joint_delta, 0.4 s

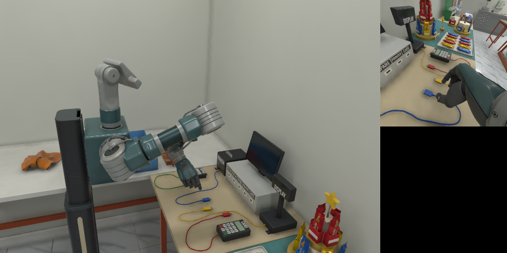R joints 114 4 -123 124 -91 94 32, 402 -31 99, 43 1 -90, 1 -100 -1, 17, tips 15 24 124, 15 69 125, 6 43 74, -10 40 66, -22 39 60. Torso joints 637. Base. Camera 14 -1052 825, 30 88 -38, 95 -31 2

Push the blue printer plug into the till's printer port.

R467505488483485509507499t500500500i500500500m500500500r500500500l500500500 B500500500
